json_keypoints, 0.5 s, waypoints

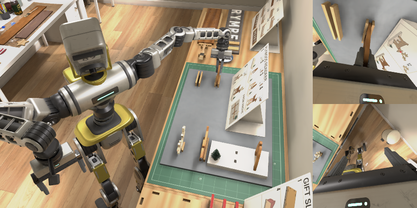R 374 -277 400, 0 0 -100, 0 -100 0, 110. L 63 702 111, 26 -33 -91, 78 63 0, 10. Base. Camera 907 -258 1141, -59 37 -72, 58 81 -7
{"right": {"points": [374.2, -277.1, 520.1, 374.2, -212.1, 400.1, 374.2, -342.1, 400.1]}, "left": {"points": [31.9, 741.2, 219.9, 74.7, 711.2, 110.9, 51.5, 692.5, 111.0]}, "base": [0.0, 0.0, 0.000]}

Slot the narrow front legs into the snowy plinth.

{"right": {"points": [374.2, -277.2, 520.1, 374.3, -212.2, 400.1, 374.2, -342.2, 400.1]}, "left": {"points": [37.7, 734.1, 292.8, 76.6, 701.0, 183.8, 61.0, 688.4, 183.9]}}
